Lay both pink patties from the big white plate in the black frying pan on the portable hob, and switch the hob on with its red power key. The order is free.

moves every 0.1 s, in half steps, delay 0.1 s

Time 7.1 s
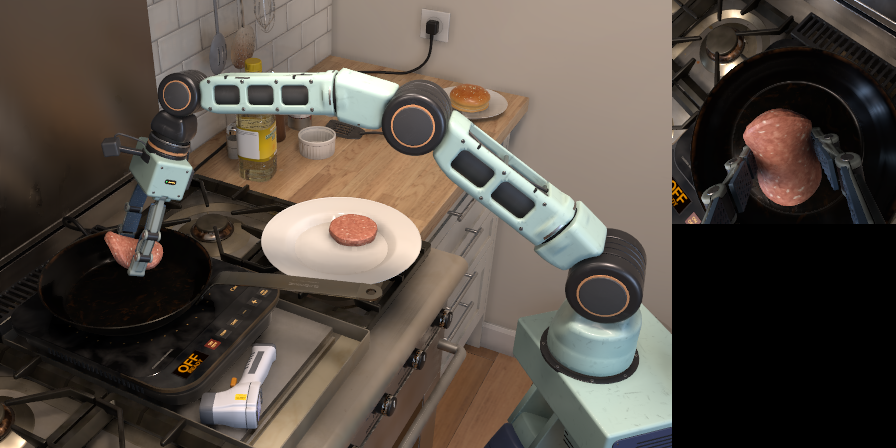C534 R418701525462590481455500589062e530638519

R474506489496506505500
hold
hold
R501498503
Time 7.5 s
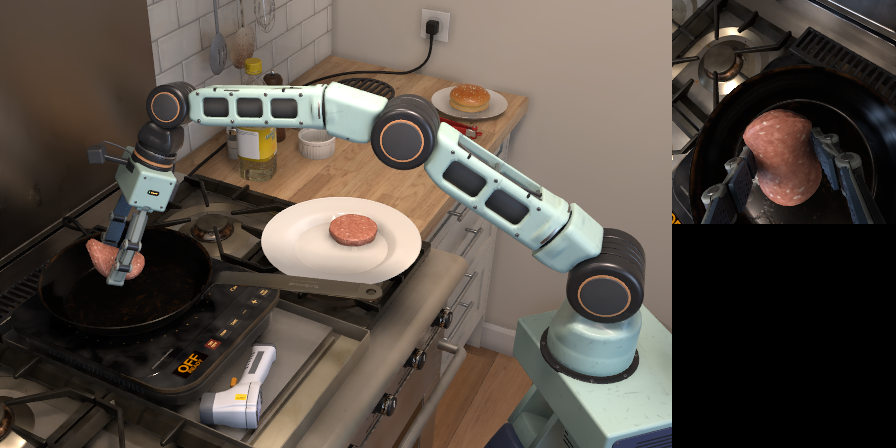C534 R414702524459589480457501590062e528641518

hold
R498502499
R492516493
R485530487
R482542485
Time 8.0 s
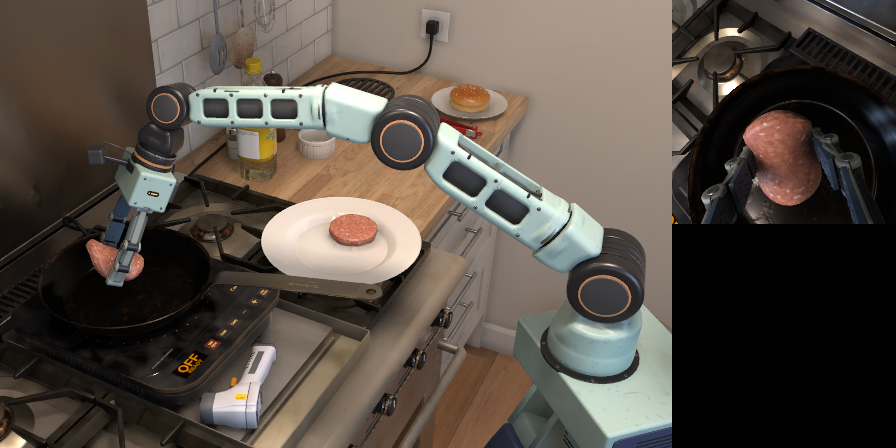C534 R413704523459589480457500590062e527643518

R484544486
R487540489
R492532493
R498518499
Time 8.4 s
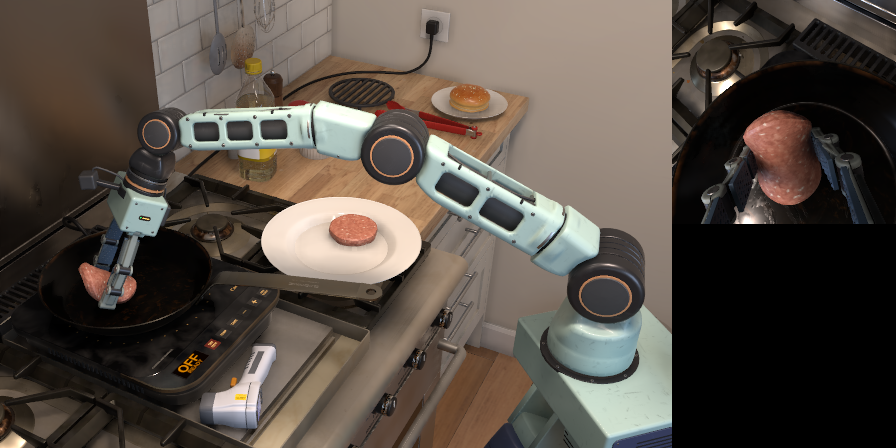C534 R410713520459589480457500590062e524648517

hold
R500498500
hold
R500500500500500500540
